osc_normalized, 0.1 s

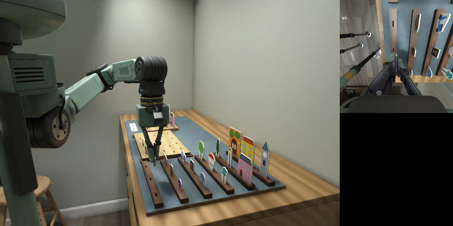R 417 -217 111, -1 -1 -100, 71 -70 0, 2. Base. Camera -54 -545 369, 84 49 -23, 50 -87 -1

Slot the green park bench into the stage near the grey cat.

[0.115, 0.090, -0.004, 0.000, 0.000, 0.000, 1.00, 0.000, 0.000, 0.000]
